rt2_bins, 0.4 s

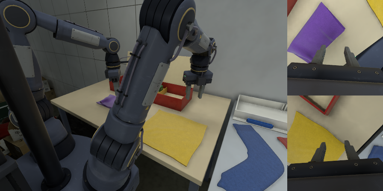R 462 -351 133, 9 5 -99, 52 -85 1, 48. L 373 14 134, 2 -3 -100, -86 -51 -1, 48. Base. Camera -175 -413 433, 80 41 -44, 44 -90 -3

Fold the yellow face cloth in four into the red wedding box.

0 92 121 118 124 132 181 144 122 81 117 131 129 86 144 128 128 128
